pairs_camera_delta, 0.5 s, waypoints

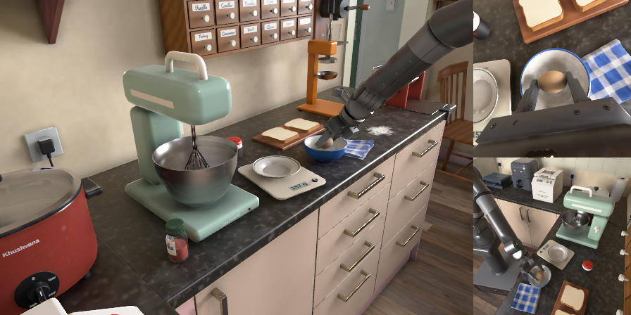R 283 -51 1134, -35 52 78, 78 -29 55, 55. Camera 510, -4 -90 -43

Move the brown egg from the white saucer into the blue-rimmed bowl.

position x=+3 y=+26 z=+12 rotation rx=+0.0 ry=+0.0 rz=+0.0 grip=-3
